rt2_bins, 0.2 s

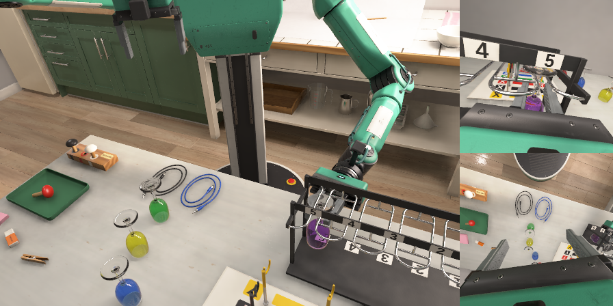R 481 -140 412, 0 0 -100, 0 100 0, 110. L 725 189 130, 83 -56 0, -56 -83 0, 29. Camera 1198 90 670, -79 -11 -61, -5 99 -11

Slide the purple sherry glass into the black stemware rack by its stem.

0 128 128 128 128 128 128 0 125 130 128 128 128 128 189
